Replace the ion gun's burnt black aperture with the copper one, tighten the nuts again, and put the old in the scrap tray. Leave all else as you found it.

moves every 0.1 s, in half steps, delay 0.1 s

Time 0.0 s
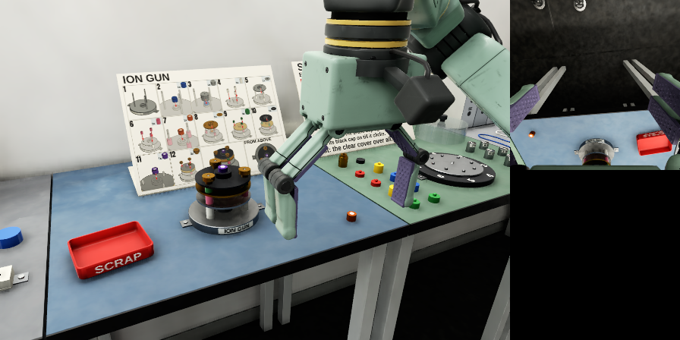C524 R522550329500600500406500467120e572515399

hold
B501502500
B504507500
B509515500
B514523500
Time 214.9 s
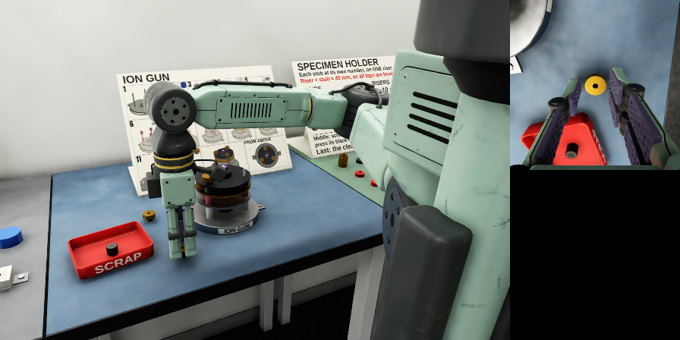C524 R469602392500600500529500404033e553551424

hold
R500500500500500500485
hold
hold
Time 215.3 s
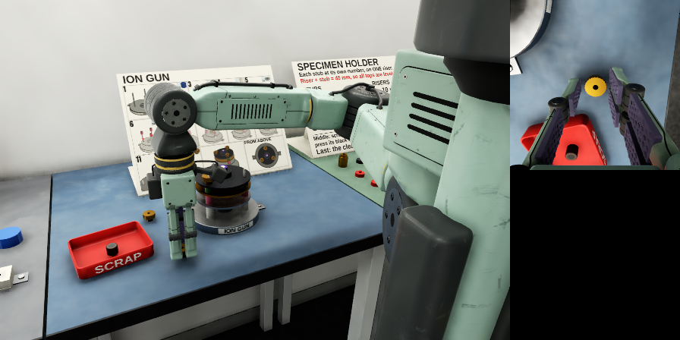C524 R469602393500600500529500404029e553551424

hold
hold
hold
R500500500500500500495
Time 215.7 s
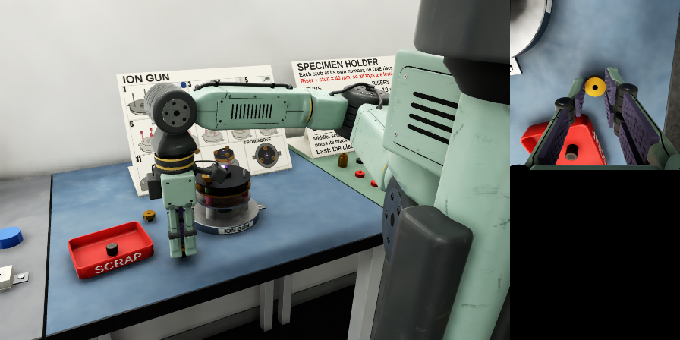C524 R469602393500600500529500404022e553551424

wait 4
R500496500
R500490500500498500500
R500482500500490500500e498488499
R500472500500478500500e496484498
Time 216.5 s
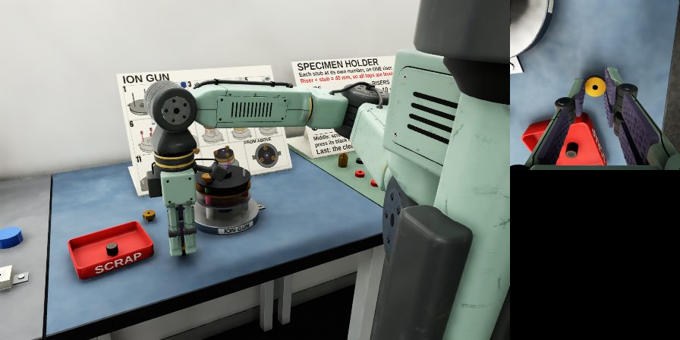C524 R469600393500600500532500405022e553550424

R500448500500458500500e494476498
R499424502500436500500e500452496
R506408507500418500500e507430490
R513404516500404500500e520420484
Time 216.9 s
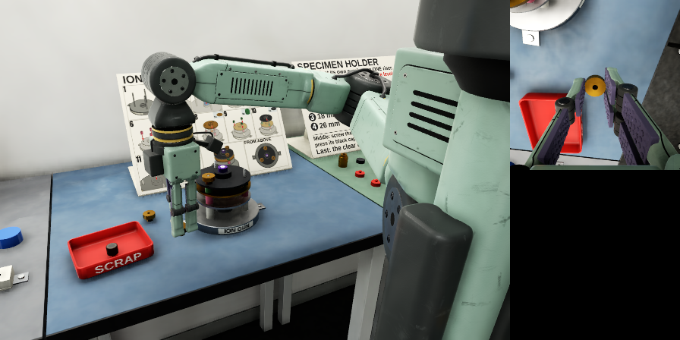C524 R469586393500600501568501427022e553541423

R524412530498394499500e536426481
R534426543498392499500e542462487
R547448559500392500500e545508497
R556468572501394498500e551532502
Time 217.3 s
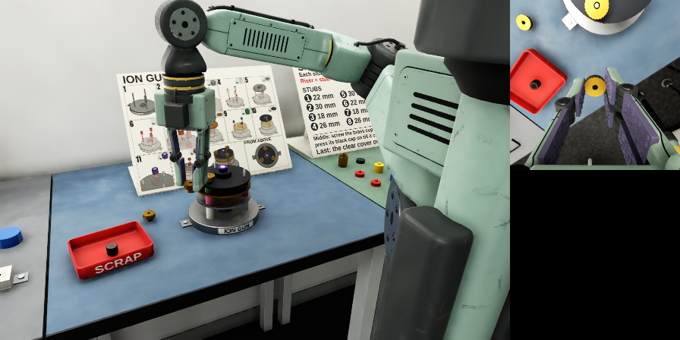C524 R476570402499600500600501496022e562533421

R563486581501398498500e573500487
R566496585501404498500e578482479
R567498583500410500500e577472472
R559502577500418500500e564472471
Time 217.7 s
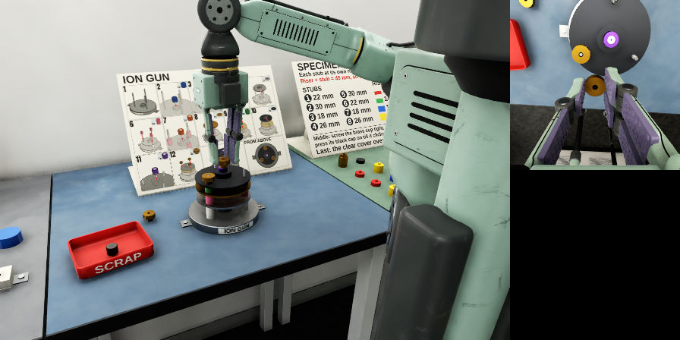C524 R488568417500600500583500556022e573533419

R542512555502434501500e542494483
R523520532502448501500e520520498
R509522510503470499500
R503518503501490498500
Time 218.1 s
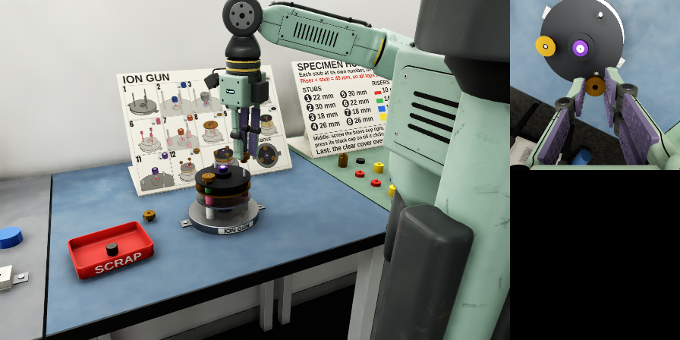C524 R496571427499600500551500586022e583532415

R500510500
R500506500
R500504500
R500502500
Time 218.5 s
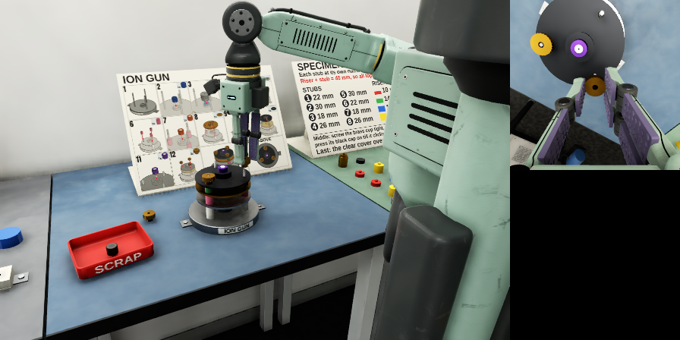C524 R496573427500600500549500587022e583534416

hold
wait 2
R500504500
R500506500
R500508500
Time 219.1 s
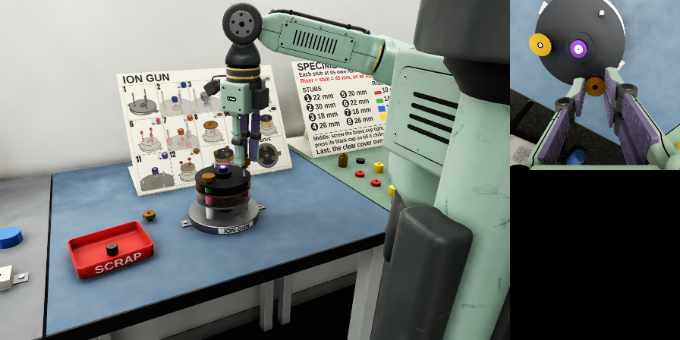C524 R496574427500600500549500587022e583534416

R500508500
R500510500
R500510500
R500508500
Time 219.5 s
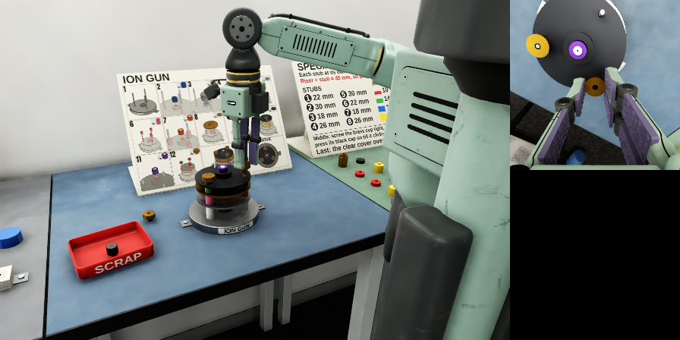C524 R496576427500600500549500587022e583536416

R500508500
R500510500
R500508500
hold
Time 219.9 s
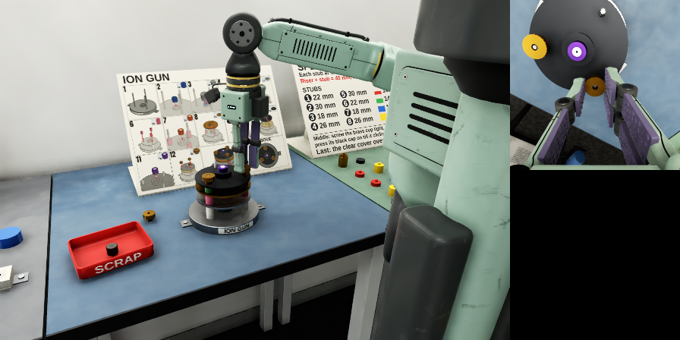C524 R496577427500600500549500587023e584537416

hold
R500502500500546500500e505480493
R500502500500592500500
R497502501500614500500e505462487
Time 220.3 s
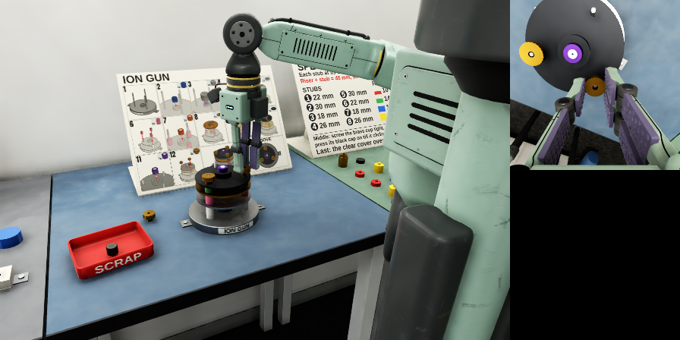C524 R496577427500600500575500566022e584533415

R497502501500612500500
R497502501502614501500e504460484
R497502501502614501500
R497502501500612500500
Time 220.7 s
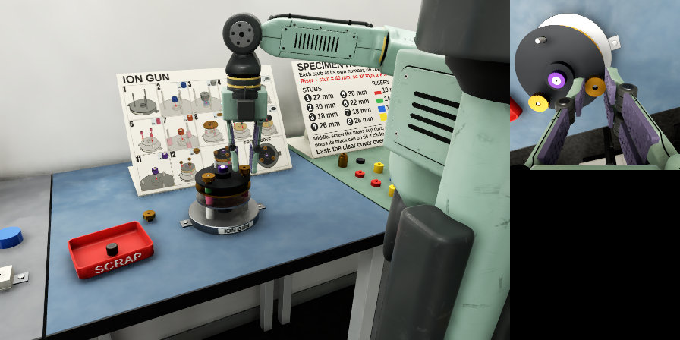C524 R497577427500600500599500490022e585526412

R497502501500614500500e500488496
R497502501500616500500
R497502501502614501500e499504502
R497502501502614501500
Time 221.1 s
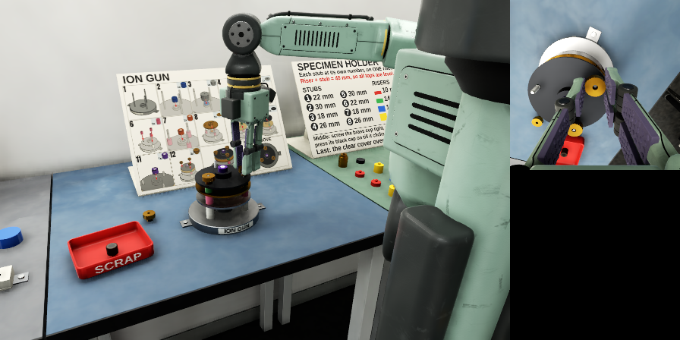C524 R497577427501600500559500419022e585523411

R497502501501612503500e500512504
R497502501501612503500
R497502503499616502500e498508504
R497502503500616500500
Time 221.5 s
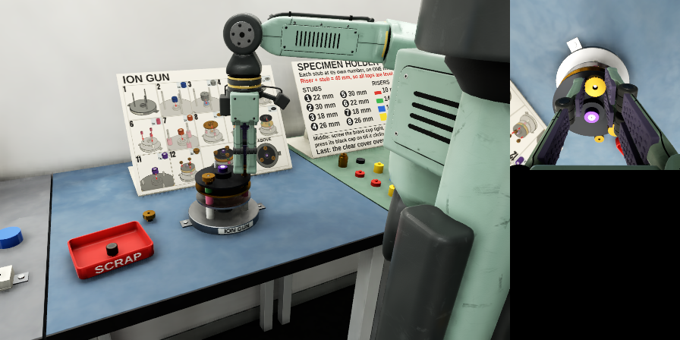C524 R497577427500600500480500402022e585524411

R497502503502612501500e499504502
R497502503502614501500
R498502504502616501500e501508503
R498502504502614501500
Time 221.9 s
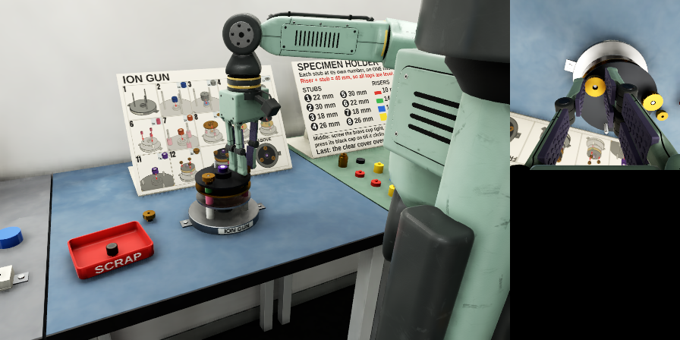C524 R497577427500600500414500449022e585524411

R498502504502612501500e502504501
R499502502502614501500e502502501
R499502502502616501500e501508503
R499502502502616501500e500502500
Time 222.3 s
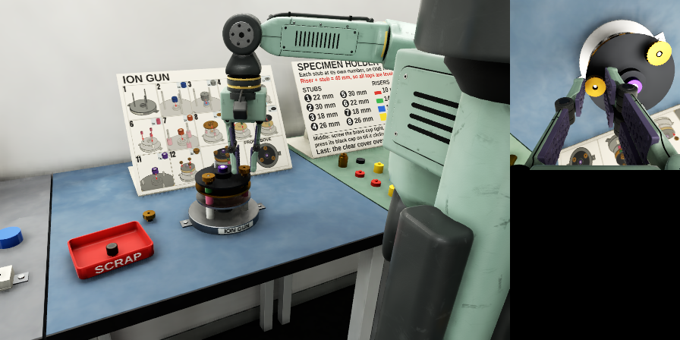C524 R497577427500600500405500530022e585524411

R499502502500612500500
R499502502500614500500e500500500
R499502502502606501510
R499502502502568501507
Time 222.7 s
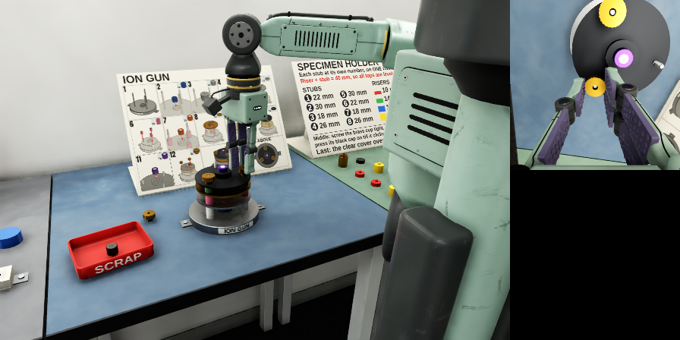C524 R496577427500600500456500590023e585523411

hold
R500500500500504500500
hold
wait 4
R501492498500454500500
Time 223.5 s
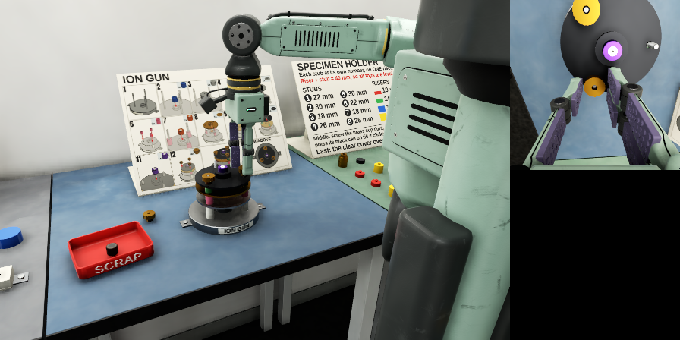C524 R496578427500600500467500594030e585522411

R501486498500408500500
R500488500500386500500e497538516
R502492501500384500500e496534514
R500496500500386500500e495532513
